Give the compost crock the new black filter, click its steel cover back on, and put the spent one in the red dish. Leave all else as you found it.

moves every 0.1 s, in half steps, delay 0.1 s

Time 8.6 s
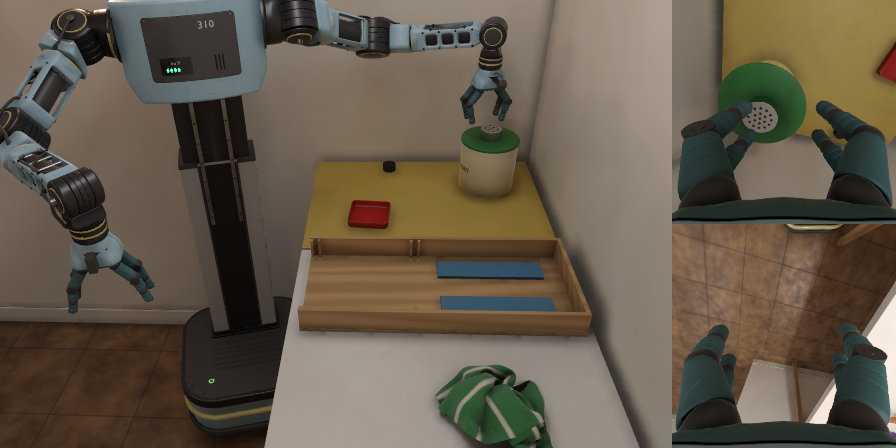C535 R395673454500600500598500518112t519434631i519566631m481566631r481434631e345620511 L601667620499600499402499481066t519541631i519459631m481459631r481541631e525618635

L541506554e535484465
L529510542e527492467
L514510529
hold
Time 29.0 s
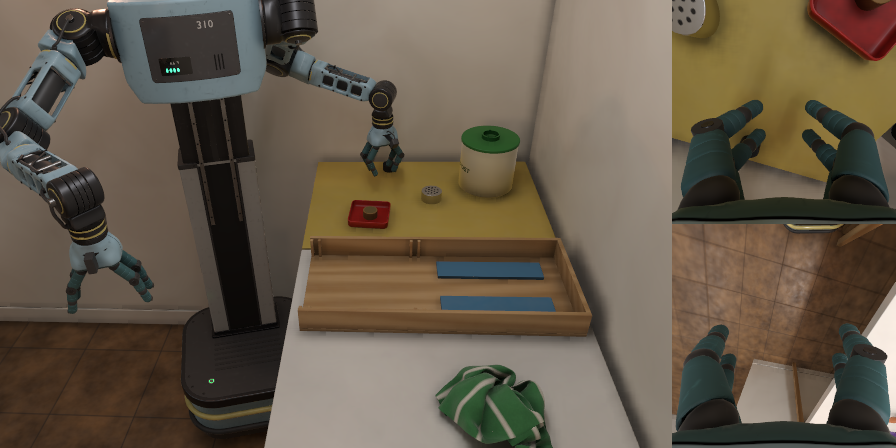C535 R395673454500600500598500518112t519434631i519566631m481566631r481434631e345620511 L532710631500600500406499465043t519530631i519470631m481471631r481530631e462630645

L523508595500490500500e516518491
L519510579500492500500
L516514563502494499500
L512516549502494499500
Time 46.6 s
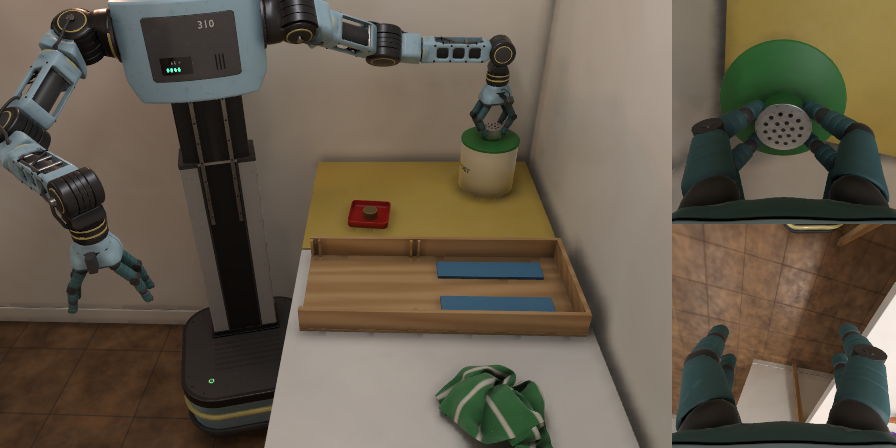C535 R395673454500600500598500518112t519434631i519566631m481566631r481434631e345620511 L608682626500600500402500481037t519526629i519473630m481473631r481526630e531620625

L498504501i501554460m501554460r501448462
Li501554460m501554460r501448462
Lt499464483i501554460m501554460r501448462
Li501554460m501554460r501448462
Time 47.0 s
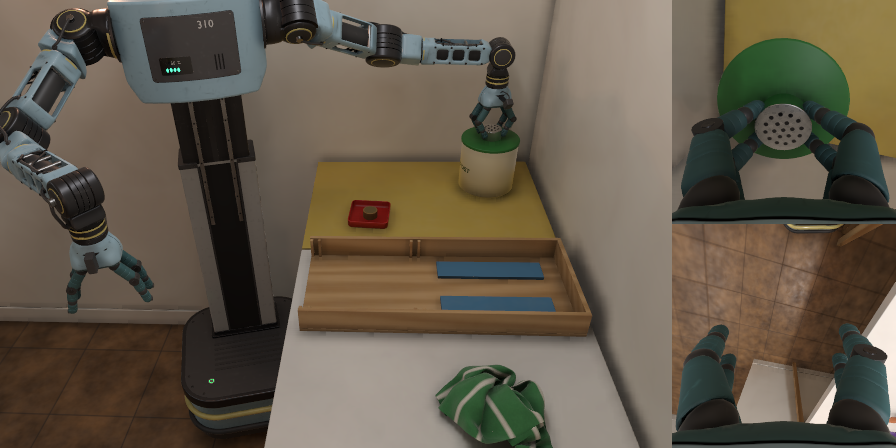C535 R395673454500600500598500518112t519434631i519566631m481566631r481434631e345620511 L608683626500600500402500481037t519526629i519473630m481473631r481526630e532620625

Li501554460m501554460r501448462
L498504501i501554460m501554460r501448462
L497510503i501554460m501554460r501448462
L497514503i501554460m501554460r501448462
L497520503i501554461m501554460r501448462
L497524503i501554461m501554460r501448462
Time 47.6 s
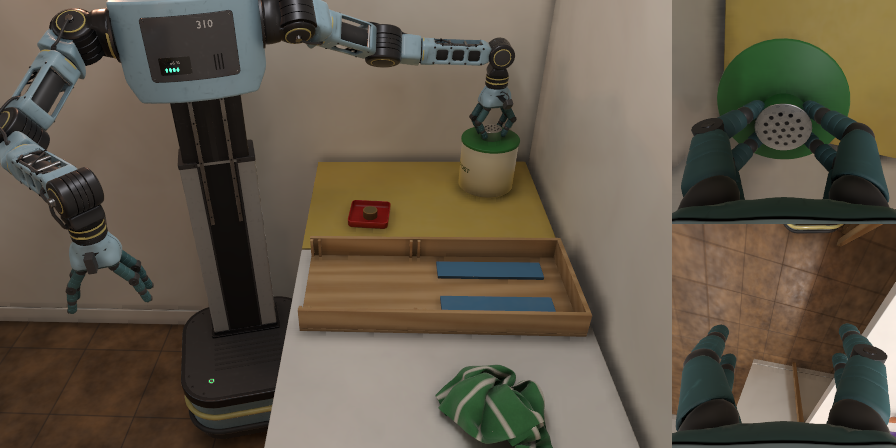C535 R395673454500600500598500518112t519434631i519566631m481566631r481434631e345620511 L608683626501600500402501481037t519526629i519473630m481473631r481526630e532620625

L497530503t499463481m500554461
L497530503
hold
L497522503
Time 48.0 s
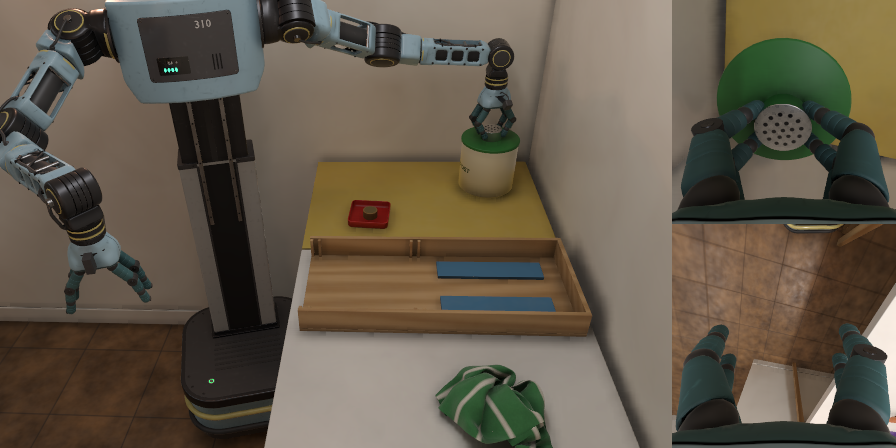C535 R394674454500600500598500518112t519434631i519566631m481566631r481434631e345620511 L608684626502600501402502481037t519526629i519472630m481472631r481526630e532620624

L497510503
L497502503
L497496503
L497494503499500503500
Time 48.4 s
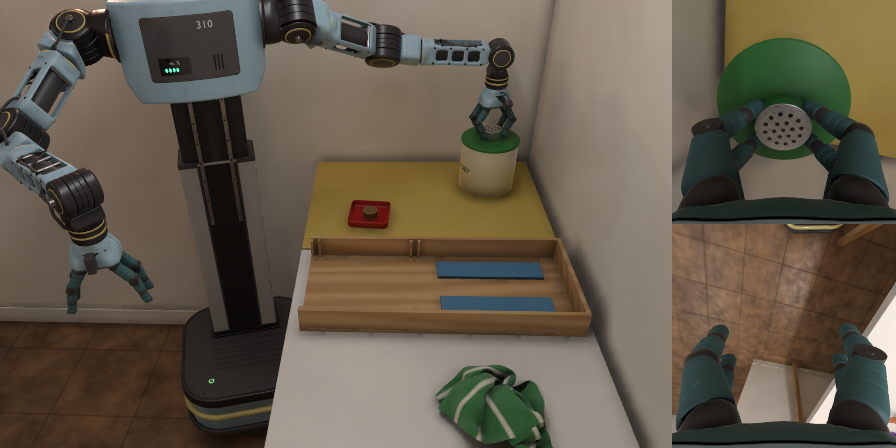C535 R395673454500600500598500518112t519434631i519566631m481566631r481434631e345620511 L608683626501600501402501481037t519526629i519472630m481473631r481526630e531620625

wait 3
L496496502
L496498502t499471488i500545475m500545475r500456476
Lt500490497i500517495m500517495r500483495
Lt500501500i500499500m500499500r500501500
Lt500503500i500497500m500497500r500503500
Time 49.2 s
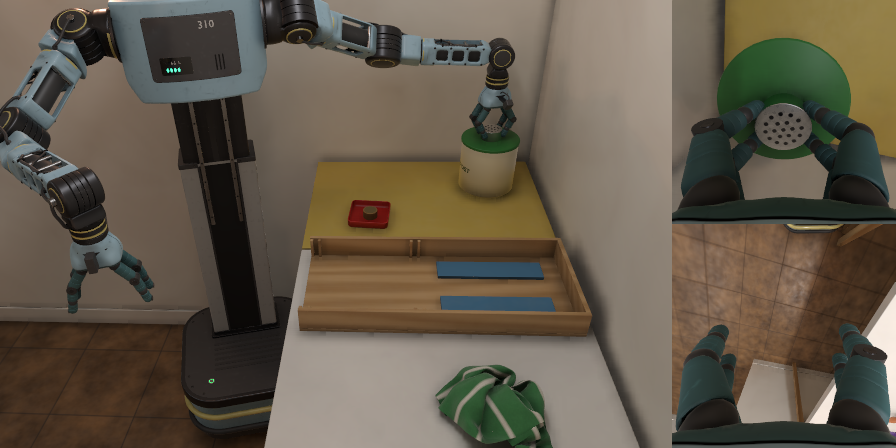C535 R395673454500600500598500518112t519434631i519566631m481566631r481434631e344620511 L608683626501600501402501481039t520527629i519472630m481472631r481527630e531620625

Lt500504500i500496500m500496500r500504500
hold
Li500498500m500498500
hold
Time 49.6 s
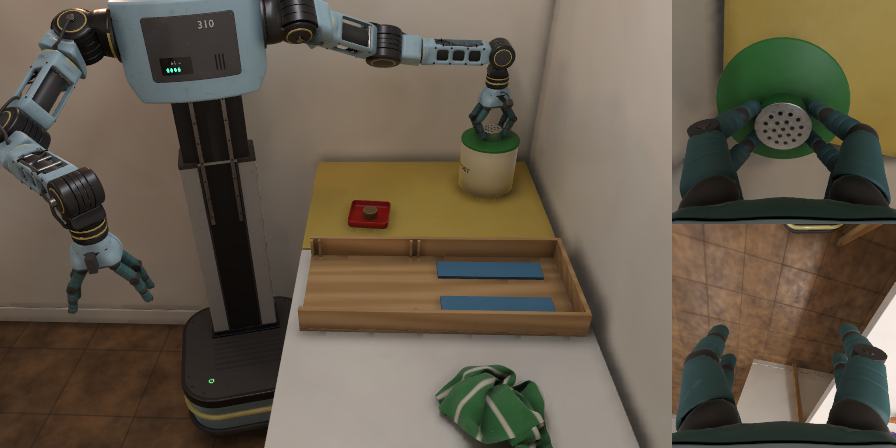C535 R395673454500600500598500518112t519434631i519566631m481566631r481434631e345620511 L608683627500600500402500481048t520531630i519467631m481468631r481531630e532620625

L498496501
L498478501
L496456502t499505500i500495500m500494500r500506500
L492442501t499513501i500488500m500487500r500514500
L484440498t499513501
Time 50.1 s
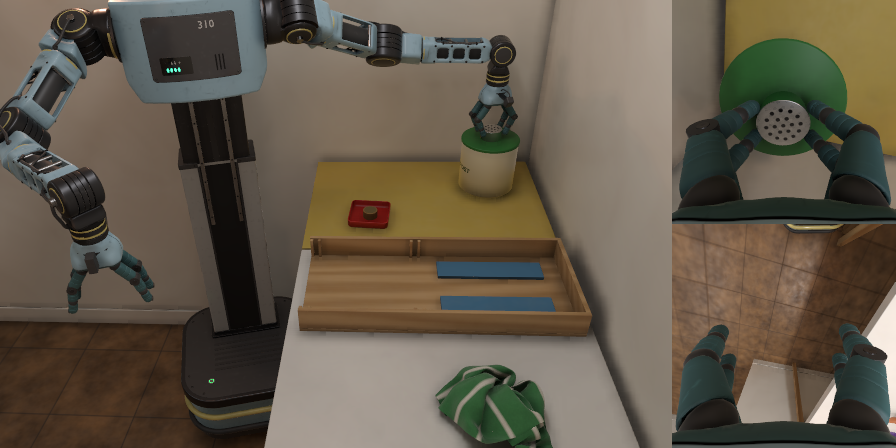C535 R395673454500600500598500518112t519434631i519566631m481566631r481434631e345620511 L608679626500600500402500481052t519533630i519465631m481465631r481533630e531619627

L464446492e471502539
L442452488m500496500r500505500
L421456484i500498500
L411460479
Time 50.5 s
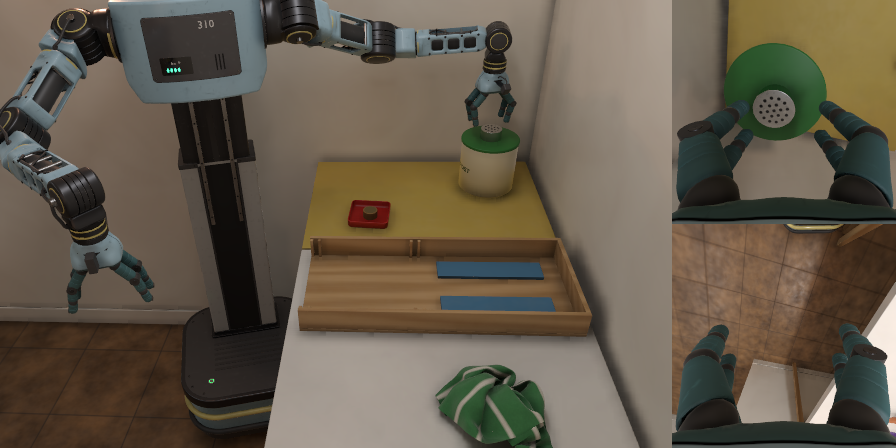C535 R395673454500600500598500518112t519434631i519566631m481566631r481434631e345620511 L602671625501600500402501481073t519545631i519456631m481455631r481545630e524621634

L413468479
L420478482
L435490486
L452500490
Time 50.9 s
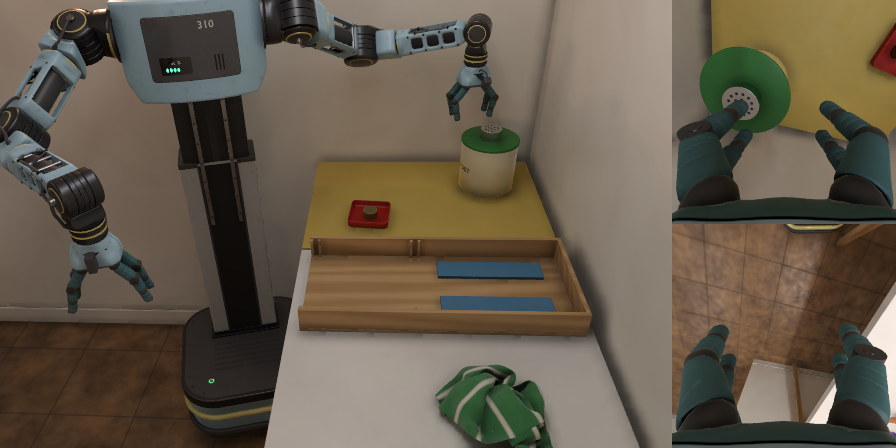C535 R395673454500600500598500518112t519434631i519566631m481566631r481434631e345620511 L590666622501600501402501481073t519545631i519455631m481455631r481545631e516624639

L471504493
hold
hold
hold
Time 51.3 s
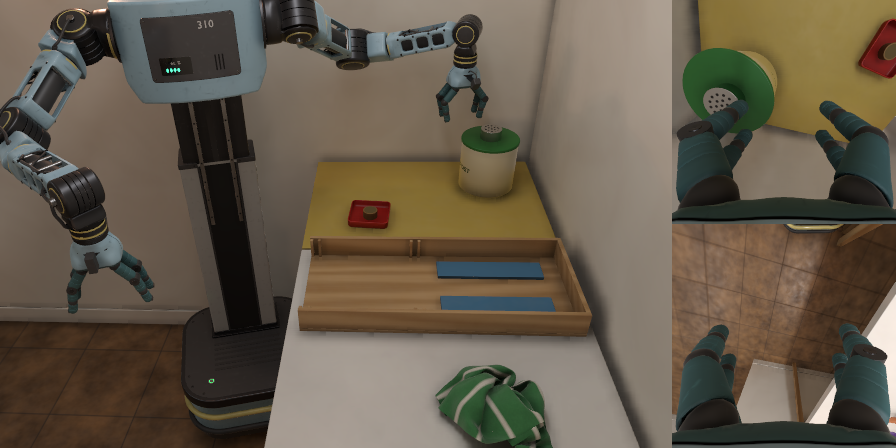C535 R395673454500600500598500518112t519434631i519566631m481566631r481434631e345620511 L584666620500600500402500481073t519545631i519455631m481455631r481545631e512627640

L496498502
hold
hold
hold
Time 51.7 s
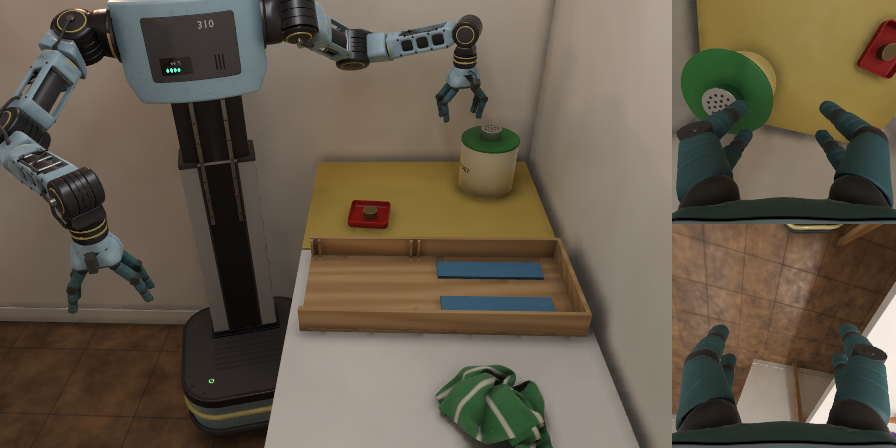C535 R395673454500600500598500518112t519434631i519566631m481566631r481434631e345620511 L584666620500600500402500481073t519545631i519455631m481455631r481545631e512627640

hold
hold
hold
hold
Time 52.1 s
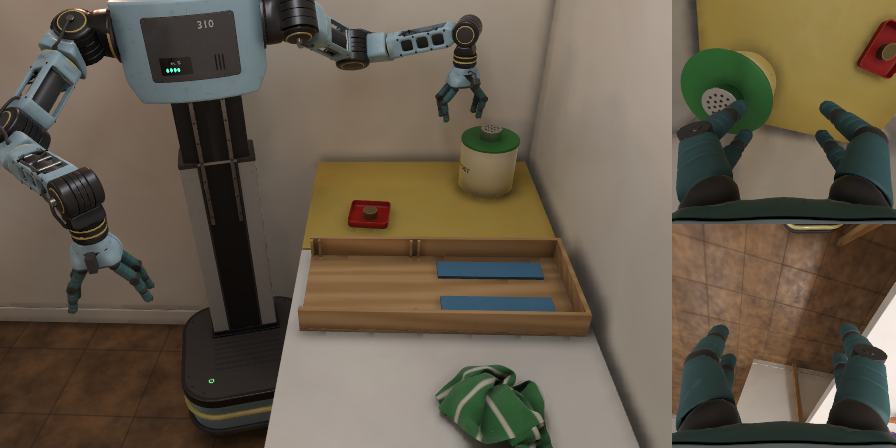C535 R395673454500600500598500518112t519434631i519566631m481566631r481434631e345620511 L584666620500600500402500481073t519545631i519455631m481455631r481545631e512627640

done
